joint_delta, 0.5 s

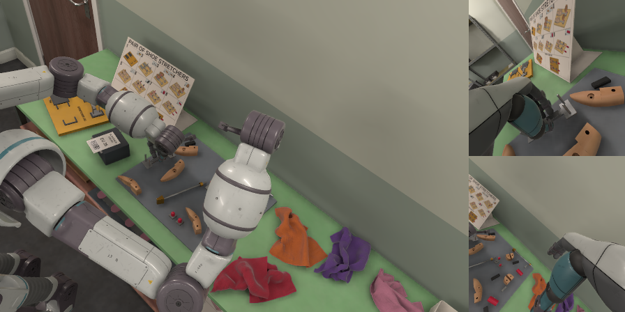R joints 19 71 54 108 79 -105 2, 466 -672 460, 0 0 -100, 100 0 0, 119, tips 21 -14 152, 30 130 154, 6 130 155. L joints 100 -8 -100 83 -117 115 -27, 606 -221 60, 1 3 -100, -44 -90 -3, 8, tips 22 -44 153, 34 -72 154, 9 -72 154. Torso joints 483. Base. Camera -287 -864 1303, 64 23 -74, 46 -88 13

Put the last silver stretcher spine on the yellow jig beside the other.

R500500500501500500501500 L533509497529521496487492t502481494i498509497m499509497 B500500500
